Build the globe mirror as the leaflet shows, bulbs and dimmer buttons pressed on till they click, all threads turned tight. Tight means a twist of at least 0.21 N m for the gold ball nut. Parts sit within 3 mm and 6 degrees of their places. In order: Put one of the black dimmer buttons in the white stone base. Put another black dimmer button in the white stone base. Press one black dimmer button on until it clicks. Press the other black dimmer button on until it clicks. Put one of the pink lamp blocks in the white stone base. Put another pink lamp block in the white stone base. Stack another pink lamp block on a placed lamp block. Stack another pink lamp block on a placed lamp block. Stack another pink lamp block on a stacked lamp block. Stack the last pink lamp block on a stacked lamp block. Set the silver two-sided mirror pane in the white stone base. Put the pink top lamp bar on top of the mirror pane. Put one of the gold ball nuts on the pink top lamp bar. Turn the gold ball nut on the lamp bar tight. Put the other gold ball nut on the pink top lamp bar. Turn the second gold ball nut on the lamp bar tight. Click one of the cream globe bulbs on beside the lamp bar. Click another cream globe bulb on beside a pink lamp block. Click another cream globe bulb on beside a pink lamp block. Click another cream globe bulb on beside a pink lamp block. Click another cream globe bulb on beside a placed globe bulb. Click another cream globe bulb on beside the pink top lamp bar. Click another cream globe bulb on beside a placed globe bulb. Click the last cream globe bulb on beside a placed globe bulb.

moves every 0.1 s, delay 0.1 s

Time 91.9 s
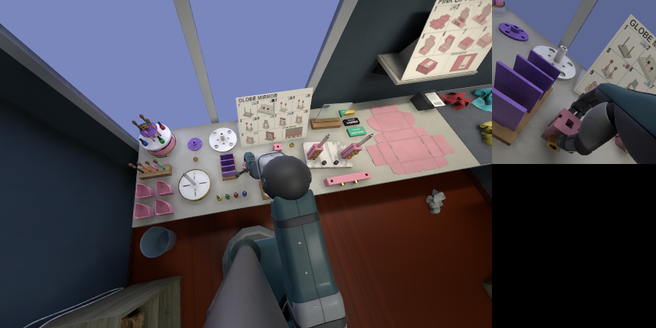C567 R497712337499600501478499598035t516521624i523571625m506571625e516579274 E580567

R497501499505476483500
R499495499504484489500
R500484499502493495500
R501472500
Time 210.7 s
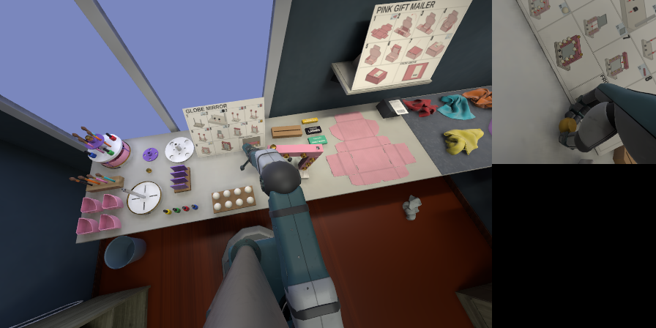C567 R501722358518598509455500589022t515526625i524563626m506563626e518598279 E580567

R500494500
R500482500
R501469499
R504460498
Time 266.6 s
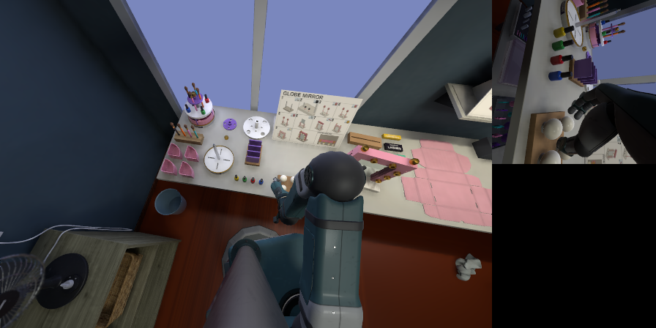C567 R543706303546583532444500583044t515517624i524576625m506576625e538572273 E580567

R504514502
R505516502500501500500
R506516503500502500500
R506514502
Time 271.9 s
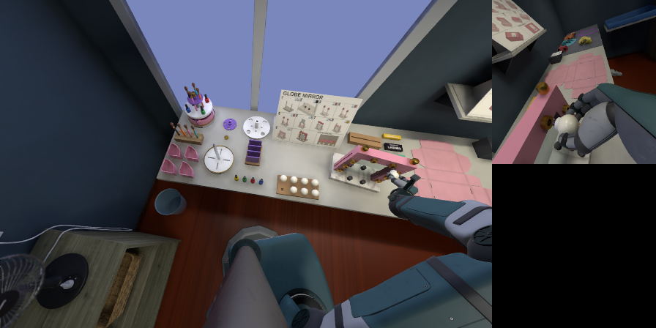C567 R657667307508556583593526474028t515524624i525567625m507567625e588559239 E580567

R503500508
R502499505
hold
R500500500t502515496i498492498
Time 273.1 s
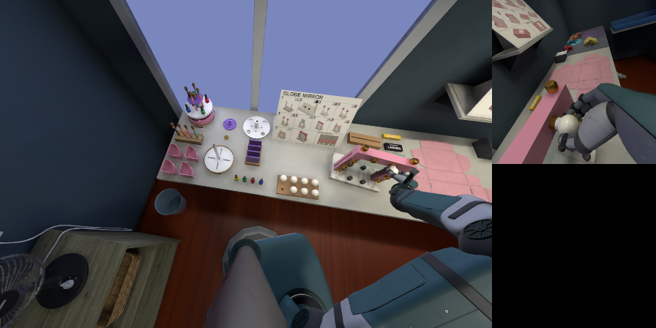C567 R659668312506557582594525476028t515523624i524567625m507567625e589561242 E580567

R500500500
R499500497500500499500
R499500497
hold
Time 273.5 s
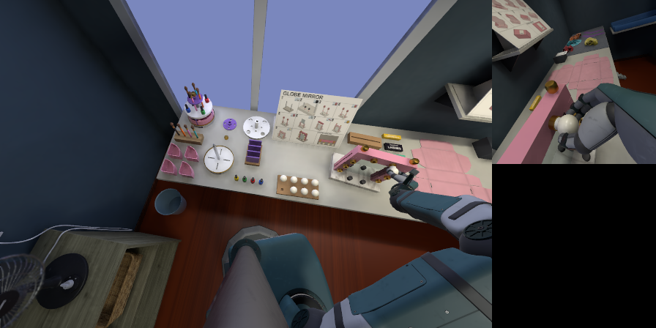C567 R658668311506557582594524477028t516524624i524568625m507567625e589561241 E580567

hold
Rt500508499i499496499m500496499
Rt499500500i500499500m500499500
Rt500498500i500502500m500502500
Rt500496500i500504500m500504500
Rt500494500i500508500m500509500
Rt500496500i499507499
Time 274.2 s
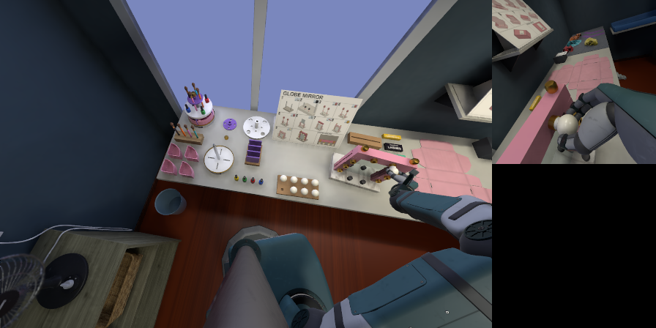C567 R658668311506557582594524476034t516521624i524571626m507569626e589561241 E580567

Ri500504499m500504499
Ri500501500
Ri500499500
hold
R500498496i500499500
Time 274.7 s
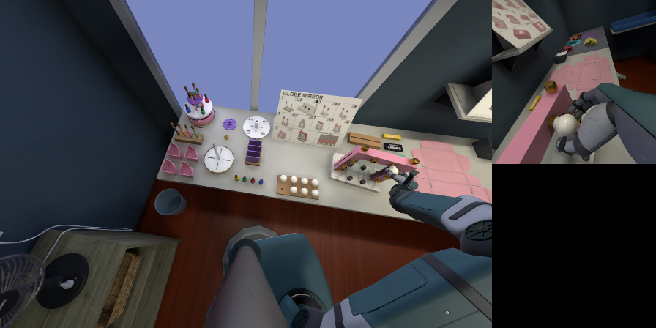C567 R658668311506557582594524476044t515517624i524576625m507576625e589561241 E580567

R498495489500501500500
R492494481497499498500
R482496475493495494500
R471504478489489489500
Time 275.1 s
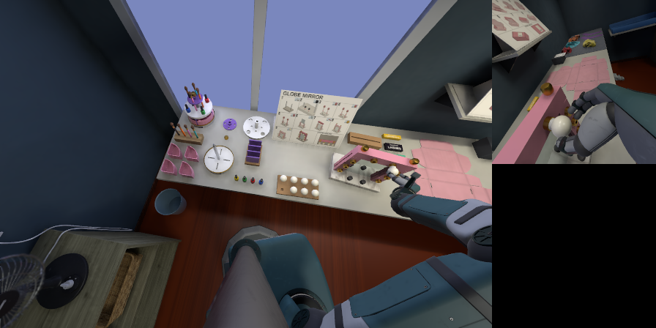C567 R656666305507559580595521477043t515517624i524576625m507576625e587556237 E580567

R463514489484482485500
R459521498481477483500
R458523502481476482500
R457524502482476481500
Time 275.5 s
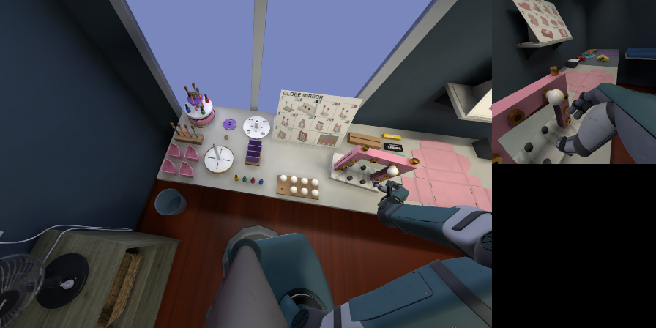C567 R642672299502574567600498498043t515517624i524576625m507576625e585555239 E580567

R456524501482475480500
R455523501482474480500
R455523502482474479500
R455524501483474479500
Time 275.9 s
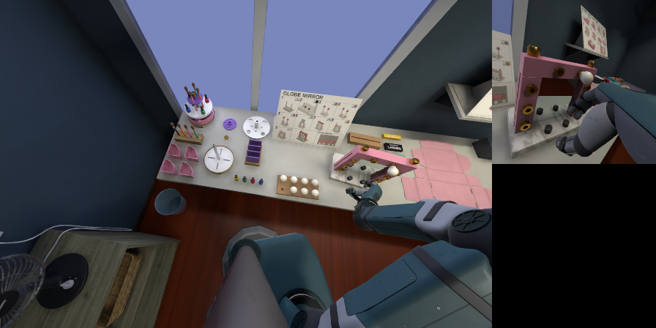C567 R624682298506589546588474539043t515517624i524576625m507576625e583559245 E580567

R455525501484474478500
R454525501485473477500
R454525500485473477500
R456524499486474478500
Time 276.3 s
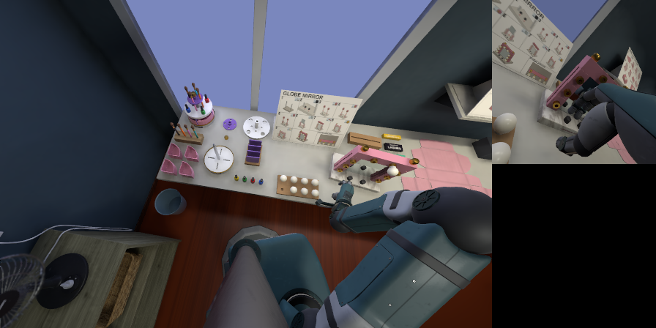C567 R603695297526592528548463580043t515517624i524576625m507576625e577569258 E580567

R459523500488476479500
R466519500491480482500
R476513499495486487500
R486507499497492493500
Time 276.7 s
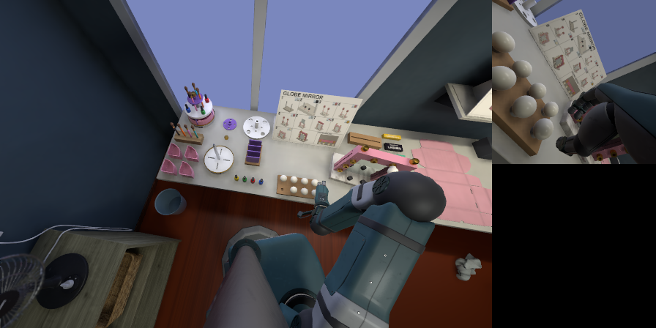C567 R588703296545586525508468594043t515517624i524576625m507576625e571579267 E580567

hold
hold
hold
R502508503
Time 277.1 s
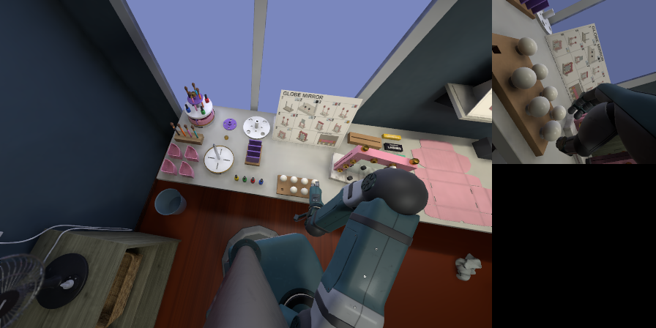C567 R586705296547584526502470595043t515517624i524576625m507576625e570580268 E580567

R505516505
R506519505500501500500
R506518504
R505515503500501500500
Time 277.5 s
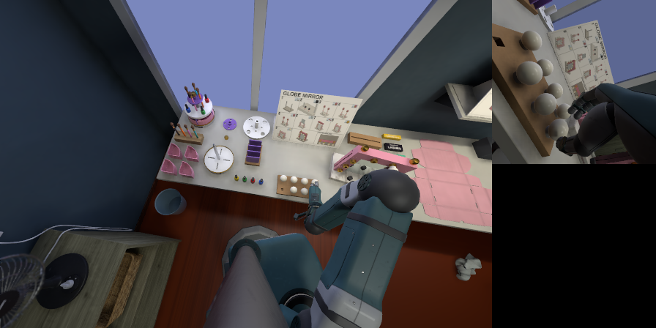C567 R587710298547585525503470595043t515517624i524576625m507576625e572585269 E580567

R505512502
R503508501
hold
hold
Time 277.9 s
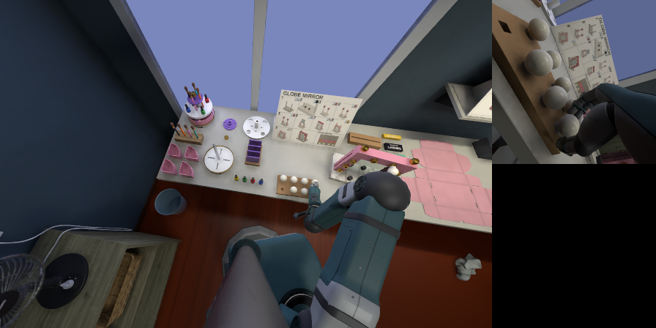C567 R589716299547585525504470595043t515517624i524576625m507576625e573591270 E580567

hold
Rt500505500i500495500m500496500
hold
Ri500496500m500496500
Rt500504500i500496500m500496500
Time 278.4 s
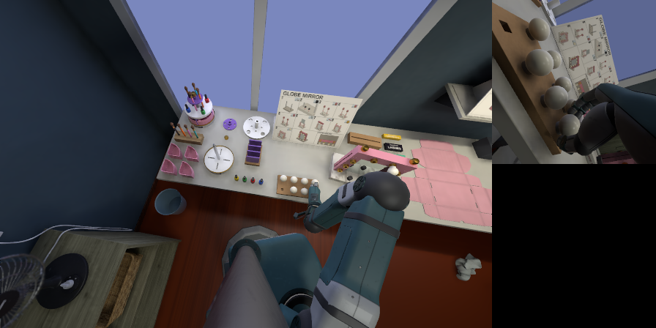C567 R589716299547585525504470595036t516521624i524571625m507572625e573591270 E580567

Ri500496500m500496500
Rt499503500i500496500m500496500
Rt500499500i500501500m500496500
Rt500505499i499498499m500499499
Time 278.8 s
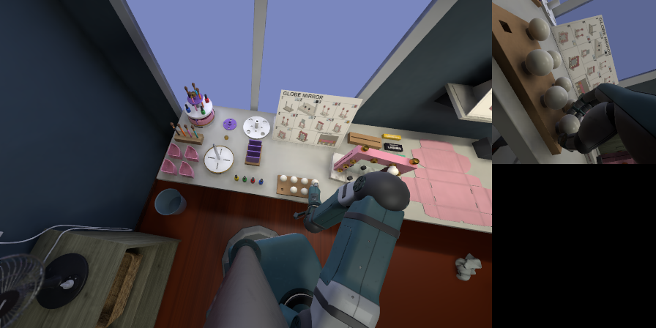C567 R589716299547585525504470595031t515522624i524569625m507569625e573591270 E580567

Rt501512498i499495499m499497499
Rt501514497i499494499m499496498
R500494500t501510498i500495499
R500484500t501510498i499493499m500494499
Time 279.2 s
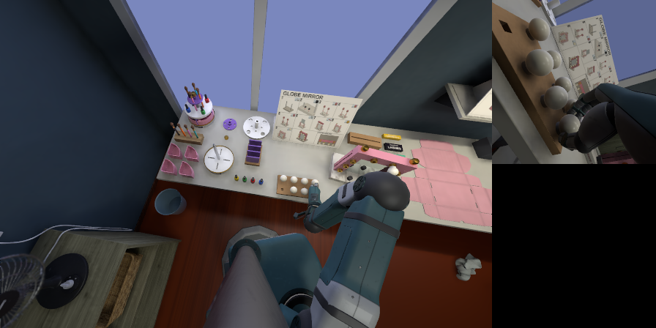C567 R589715299547585525504470595029t516525624i524569625m506569625e573590270 E580567

R503473500501502502500
R507465499502505505500
R518468498504512512500t500511498m500494498
R534480497508522521500
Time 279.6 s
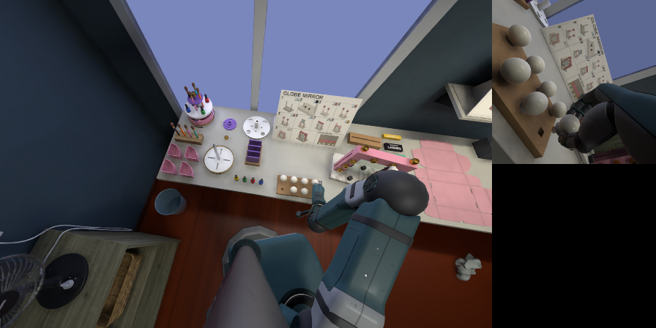C567 R590705299545586525508469595028t516524624i523568626m506568625e572579266 E580567

R545490496512529527500t500512497
R548495496513531528500t501513497
R548496495514532528500t501514497i499493498
R548497493515533527500t501515496i499492498m500493497
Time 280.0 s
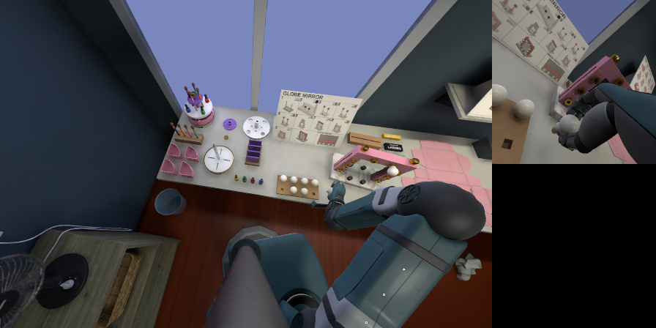C567 R606700298521595525555467577028t515524624i523568626m506568625e580571257 E580567

R549497492516533526500
R549497492517533525500
R549498492518533524500
R548499492518533523500
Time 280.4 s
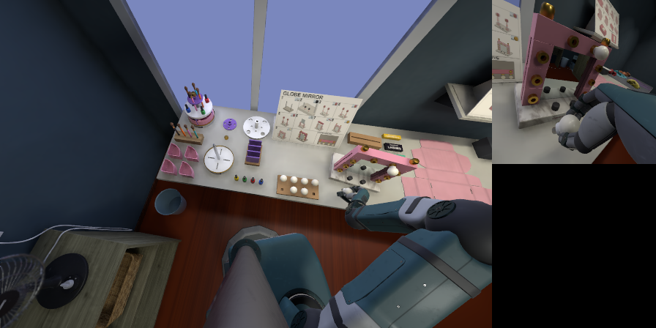C567 R629698296497588547596489526028t515525624i523568625m507568625e591570247 E580567

R548499491518534523500
R548498491518534523500
R548498491519534522500
R548499491519535521500
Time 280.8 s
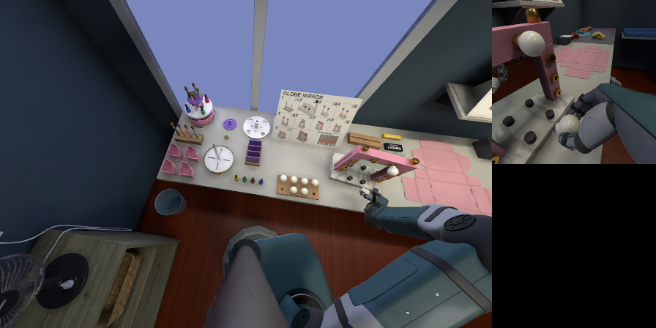C567 R647697295497574568597520483028t515525624i523568626m507568625e595572243 E580567

R545499496517532519500
R540498504515527516500
R530499510510519512500
R518499516505508507500
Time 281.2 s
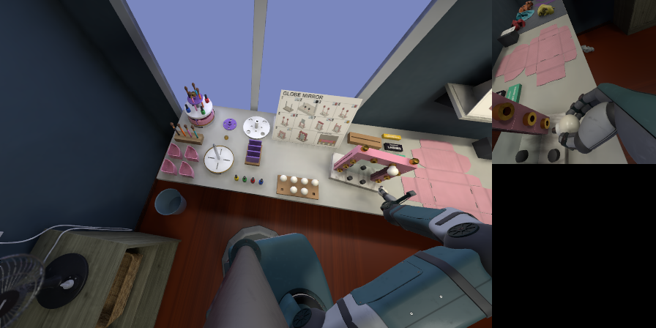C567 R668696297516554583566556450028t515525624i523568626m507568625e600579241 E580567

R509500514
R504500507
R501500501500500500500
hold
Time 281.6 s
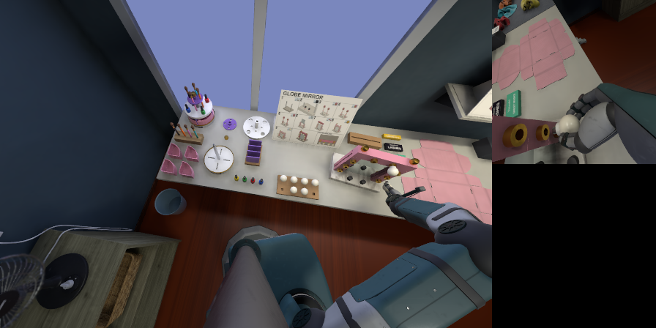C567 R672696301517553583562560449028t515525624i523568626m507568625e600581242 E580567

hold
R500500504502504504500
R500500509503508508500
R501499511502506507500
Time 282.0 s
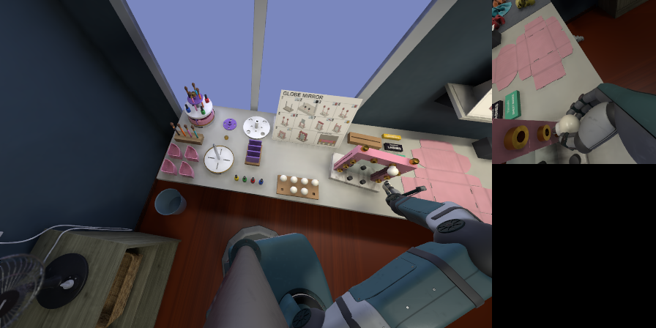C567 R672696303519552583555565447028t515525624i523568626m507568625e600581243 E580567

R502499510501503504500
hold
R501500501
R500500500
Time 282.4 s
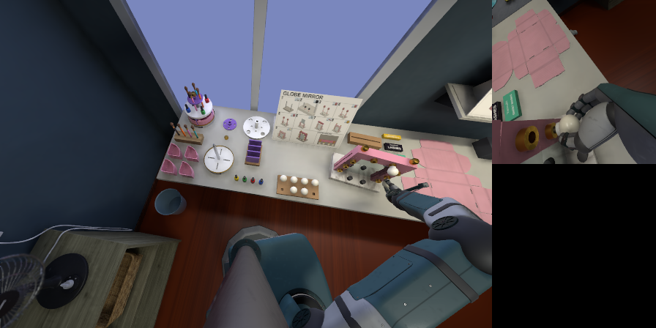C567 R672696306519552583551567446028t515525624i523568626m507568625e600582244 E580567

hold
hold
R501500502
R502500505
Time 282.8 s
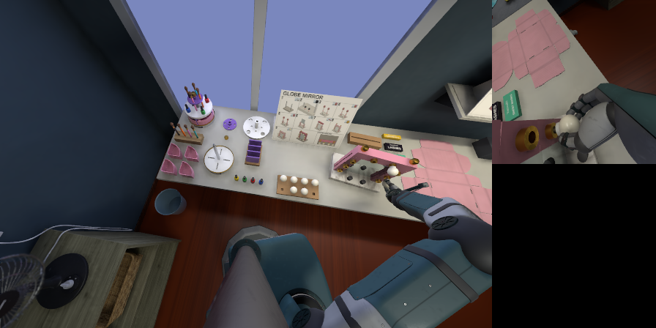C567 R672696306519552583551567446028t515525624i523568626m507568625e600583244 E580567

R502500506501501501500
R502500505
R501500504500500500500
R501500503
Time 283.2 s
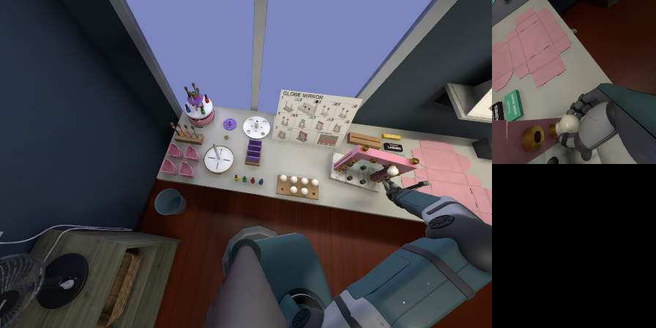C567 R673696308519552583550568446028t515525624i523568625m507568625e600584245 E580567

R500500500
R499500497
hold
R499500498
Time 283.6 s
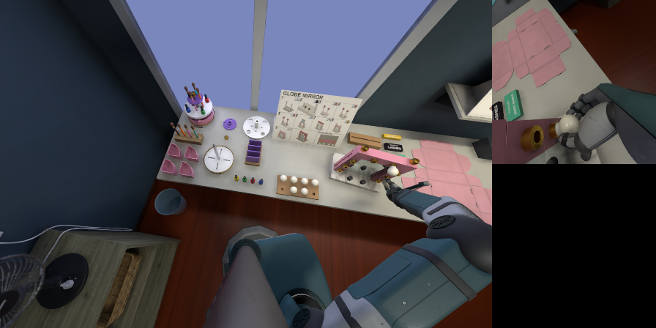C567 R673696307519552583550568446028t515525624i523568625m507568625e600583245 E580567

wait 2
Rt501507499i500496499m500497499
Rt499500500i500499500m500499500
Rt500498500i500502500m500502500
Rt500496500i500504500m500504500
Rt500494500i500508500m500507500
hold
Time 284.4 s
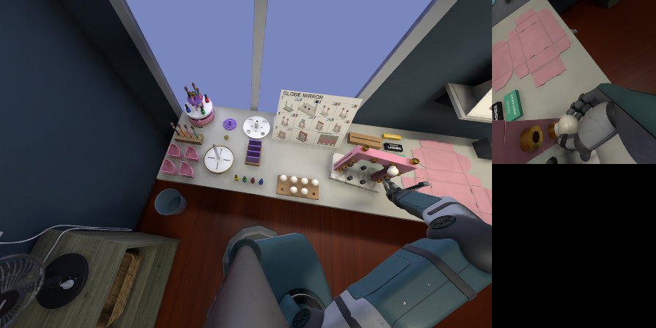C567 R673696307519552583550568446034t515521624i524570626m507570625e600583245 E580567

Rt500498500i500504500
hold
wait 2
R499499497
R497497491
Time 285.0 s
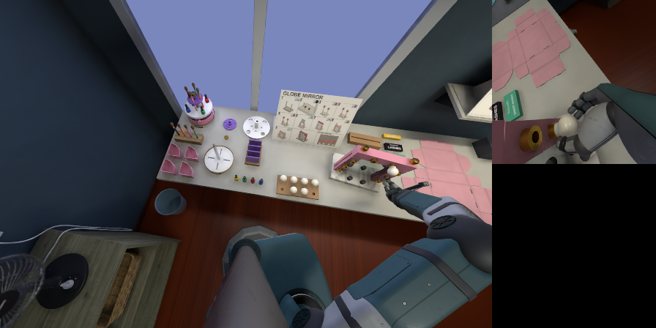C567 R673696307519552583550568446043t515517624i524576626m507576625e600583245 E580567

R491493483499499499500
R483490476497495497500
R471491478492487494500
R459496490487475490500
